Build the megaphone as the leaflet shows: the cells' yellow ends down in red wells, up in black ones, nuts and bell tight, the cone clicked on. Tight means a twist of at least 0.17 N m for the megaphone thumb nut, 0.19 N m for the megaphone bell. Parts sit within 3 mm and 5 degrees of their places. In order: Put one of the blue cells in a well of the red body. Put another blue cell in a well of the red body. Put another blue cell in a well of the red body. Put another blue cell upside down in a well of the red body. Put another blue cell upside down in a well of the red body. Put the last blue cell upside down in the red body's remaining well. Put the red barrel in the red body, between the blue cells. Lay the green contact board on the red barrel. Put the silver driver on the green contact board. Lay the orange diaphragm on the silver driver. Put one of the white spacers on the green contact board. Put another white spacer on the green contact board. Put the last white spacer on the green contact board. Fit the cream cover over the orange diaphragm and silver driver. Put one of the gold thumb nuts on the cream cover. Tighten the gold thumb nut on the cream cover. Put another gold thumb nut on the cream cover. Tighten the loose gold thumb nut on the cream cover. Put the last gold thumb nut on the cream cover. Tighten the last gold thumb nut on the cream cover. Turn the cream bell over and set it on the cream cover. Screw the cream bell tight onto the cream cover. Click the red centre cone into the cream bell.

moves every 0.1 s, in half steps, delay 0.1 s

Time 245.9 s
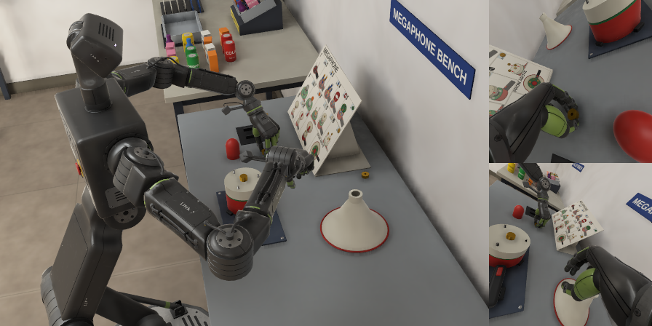C536 R513739559508597521532478592019t515530624i524564625m506564625r490540566l479539559e474703456 L492786661499600499436500577016t514471624i525440626m507438625r491460563l479460556e408713680

Lt502488497r500500497l501499498
hold
Li498507498r499500497l500500498
hold
Lm500504498r500499498l500500498
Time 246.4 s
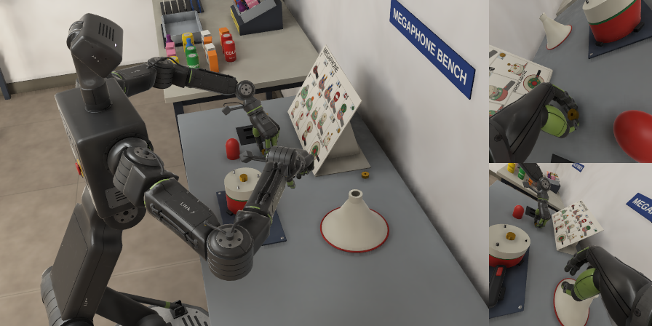C536 R513739559508597521532478592019t515530624i524564625m506564625r490540566l479539559e474703456 L492786661499600499436500577016t514471624i524440626m506439625r490460559l479460553e408713680

hold
hold
L498472499r499499499l500499499
L499446498500498500500
L494424486500490500500t502487496m500505498r499499499
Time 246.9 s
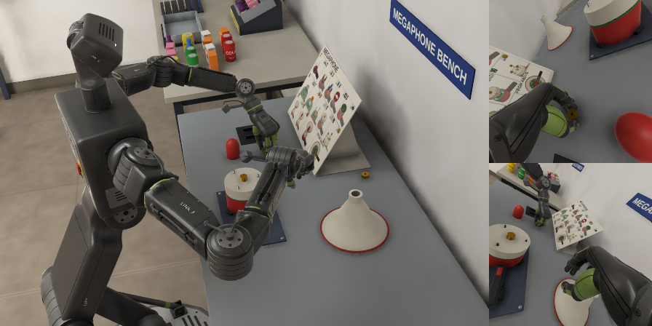C536 R513739559507597521532478592019t515530624i524564625m506564625r490540566l479539559e474703456 L492781661499600499435500576016t514471624i524440626m506439625r490459557l479459551e407711681

L485420471500480500500t502488497r500498499l500499499
L479430455502468501500t502487497i498508497e468436525
L474450443502458501500t502486496i498509497m500506498e476430518
L473460439500456500500t502483495i498510496m500507497e484432512
L473466441498458501500
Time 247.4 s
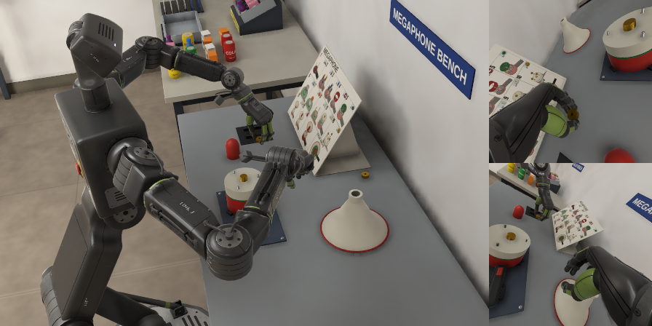C536 R513739559508597521532478592019t515530624i524564625m506564625r490540566l479539559e474703456 L487765649499600501415499553016t515471624i524440626m506439625r490457556l478458551e400694687

L474468443498458501500
L474470443498458501500e507462496
L473472439498456499500
L472470434500452500500
L468470427500446500500
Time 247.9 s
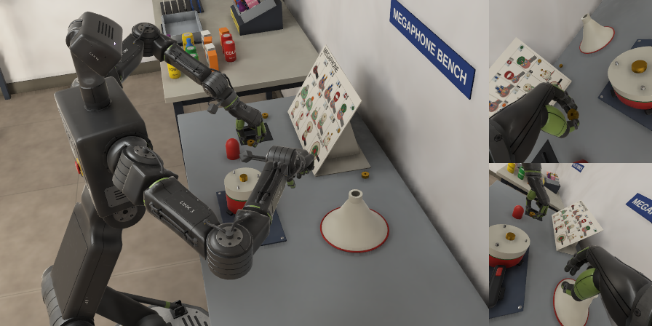C536 R513739559508597521532478592019t515530624i524564625m506564625r490540566l479539559e474702457 L480758633499600500401499515016t514471624i524440625m506440625r490457556l478458551e402686686

L468462421500440500500e562494469
L465464416500436500500e586488451
L465468416500438500500e599488432
L464478418500438500500
L465492422501442502500
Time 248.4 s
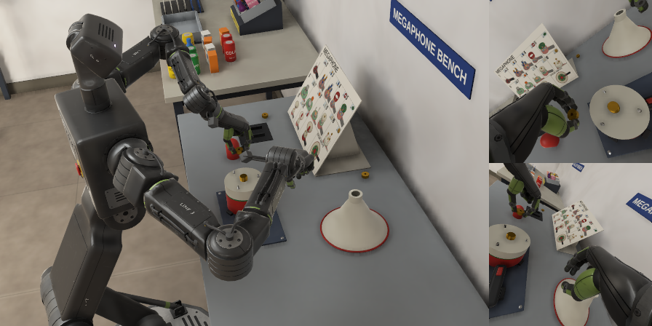C536 R513739559508597521532478592019t515530624i524564625m506564625r490540566l479539559e474703457 L471749611501600500409501459016t514471624i524440625m506440625r490457556l478458551e424685672

L473516445501458502500
L486538474501480502500
L493534494499492502500t501484495m500506497
L496514501t501488497i499507498m500504499
L495502503500500500500
